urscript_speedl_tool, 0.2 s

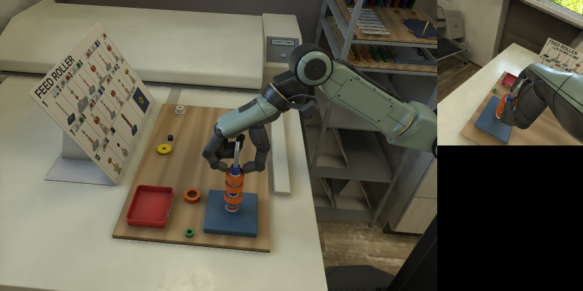R 50 508 531, -4 96 -27, -100 -3 3, 16, tips 22 31 129, 23 80 130, 8 54 84, -13 48 76. Base. Camera 663, 2 64 77, 100 -3 0

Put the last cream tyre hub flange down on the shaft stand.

speedl(in_tool([-0.091, 0.001, -0.046, 0.00, 0.00, 0.00]), a=5)
rq_move(222)
set_thumb([0.000, 0.000, 0.000])
set_index([0.000, 0.000, 0.000])
set_middle([0.000, -0.001, 0.014])
set_ring([0.000, 0.000, 0.000])
set_base([0.000, 0.000, 0.00])
